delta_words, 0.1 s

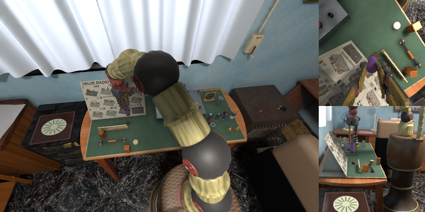R -218 739 528, 0 100 -1, -48 -1 -88, 28. Base. Camera 959, 0 82 58, 100 0 0

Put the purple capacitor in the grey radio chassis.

R right 53 up 3 away 26 ccw 10 close 8 B500500500
